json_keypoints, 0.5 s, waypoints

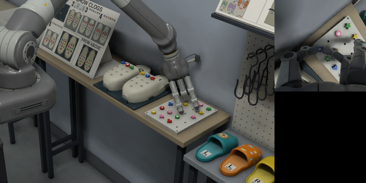R 722 -57 10, 28 -25 -93, -55 -84 6, 11, tips 0 -19 158, 30 111 168, 0 15 160, -30 117 163. Camera -350 -1234 941, 50 71 -50, 83 -56 4
{"arm": {"points": [688.0, -26.7, 121.0, 730.4, -43.8, 8.9, 713.6, -69.6, 10.7], "thumb": [0.0, -19.3, 157.8], "index": [30.3, 111.1, 167.8], "middle": [0.0, 14.9, 160.1], "ring": [-30.3, 117.1, 163.0]}}

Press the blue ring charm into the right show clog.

{"arm": {"points": [675.9, -15.6, 155.7, 718.2, -31.6, 44.1, 709.3, -49.5, 45.2], "thumb": [0.0, -16.8, 156.6], "index": [30.3, 103.0, 172.4], "middle": [0.0, 10.6, 157.8], "ring": [-30.3, 101.1, 173.2]}}
